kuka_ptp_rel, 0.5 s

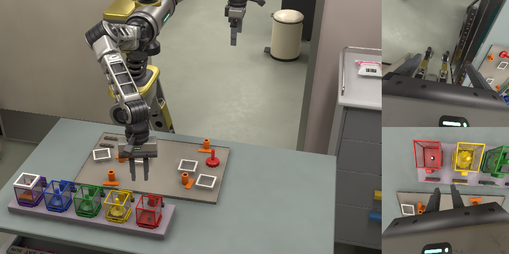R joints 3 117 -52 69 -46 55 28, 233 -724 130, 4 -14 -99, -96 -28 0, 26. L joints 121 3 -95 78 -59 94 -106, 399 -53 307, 0 0 -100, 0 -100 0, 110. Torso joints 458. Base. Camera 676 -1867 1123, -20 80 -56, 97 24 0

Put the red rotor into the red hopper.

R: PTP_REL {A1 -13.35, A2 13.28, A3 14.19, A4 24.54, A5 -4.50, A6 -12.80, A7 24.10}
R: GRIP(25.7)
L: PTP_REL {A1 0.01, A2 0.07, A3 0.01, A4 0.11, A5 0.00, A6 -0.03, A7 0.04}
